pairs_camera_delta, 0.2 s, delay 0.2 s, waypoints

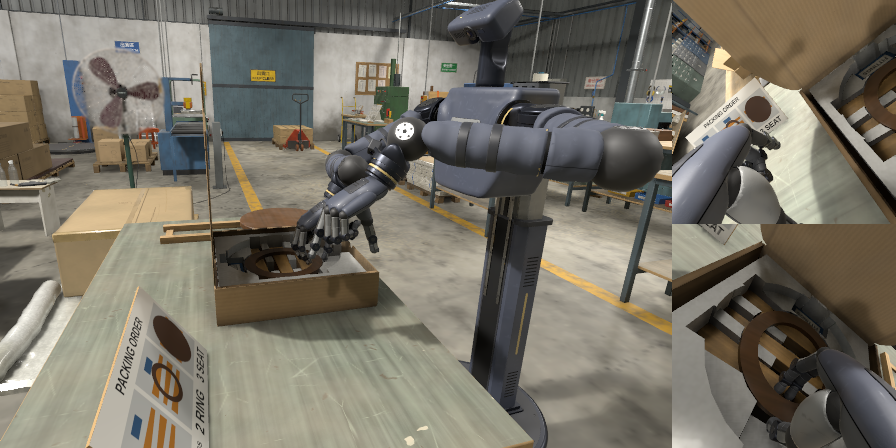R -47 78 1004, 3 95 32, -95 13 -27, 27, tips 15 27 124, 23 68 125, 6 69 125, -10 43 56, -22 42 51. L 14 46 750, -3 96 29, 95 -7 30, 71, tips 15 12 123, 15 -106 124, 6 -43 74, -10 -40 66, -21 -39 60. Base. Camera 428, 3 -95 -30

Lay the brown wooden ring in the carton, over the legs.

R: position x=+0 y=+0 z=+0 rotation rx=-0.1 ry=+0.6 rz=-0.2 grip=+3 thumb thumb_x=+0 thumb_y=-1 thumb_z=+0 index index_x=+0 index_y=+3 index_z=+0 middle middle_x=+0 middle_y=+1 middle_z=+0 ring ring_x=+0 ring_y=+0 ring_z=-1 little little_x=+1 little_y=-1 little_z=+1 | L: position x=+0 y=+0 z=+0 grip=-1 thumb thumb_x=+0 thumb_y=+0 thumb_z=+0 index index_x=+0 index_y=+0 index_z=+0 middle middle_x=+0 middle_y=+0 middle_z=+0 ring ring_x=+0 ring_y=+1 ring_z=+0 little little_x=+0 little_y=+0 little_z=+0 | base forward=+0 left=+0 turn_left=+0.0
